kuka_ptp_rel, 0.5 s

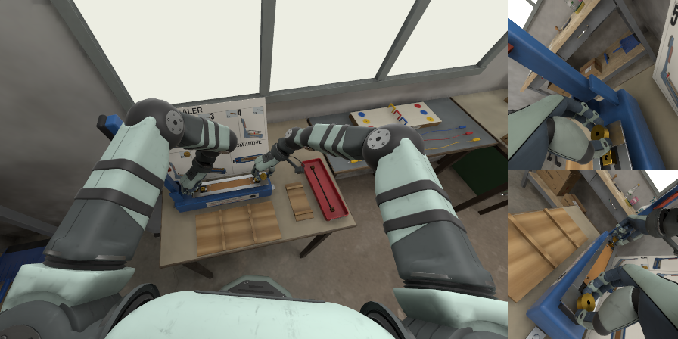R joints 95 5 35 63 -1 -42 -102, 521 -1 103, -1 0 -100, -23 97 1, 18, tips 12 23 104, 20 54 105, 6 54 105, -8 34 53. L joints 101 -2 22 74 65 -42 103, 455 242 104, 0 1 -100, 66 -76 0, 17, tips 14 -25 104, 20 -54 105, 5 -55 105, -8 -34 54. Torso joints 839. Base. Head 4 57. Camera 127 6 759, 54 4 -84, 7 -100 0

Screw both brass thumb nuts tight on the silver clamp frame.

R: PTP_REL {A1 0.29, A2 9.40, A3 10.80, A4 21.37, A5 12.48, A6 40.84, A7 26.03}
R: GRIP(2.8)
R: SET_thumb({thumb_x 0.3, thumb_y 3.1, thumb_z -1.2})
R: SET_index({index_x 0.2, index_y -2.1, index_z -0.7})
R: SET_middle({middle_x -0.3, middle_y -1.1, middle_z -0.4})
R: SET_ring({ring_x 0.0, ring_y 0.0, ring_z -2.3})
L: PTP_REL {A1 6.70, A2 -3.38, A3 -3.23, A4 22.15, A5 -9.74, A6 29.14, A7 -15.31}
L: GRIP(2.0)
L: SET_thumb({thumb_x -0.5, thumb_y -3.5, thumb_z -1.4})
L: SET_index({index_x -0.1, index_y 1.1, index_z 0.0})
L: SET_middle({middle_x 0.1, middle_y 0.9, middle_z 0.1})
L: SET_ring({ring_x 0.0, ring_y -0.1, ring_z -3.6})
SET_torso({t1 4.0})
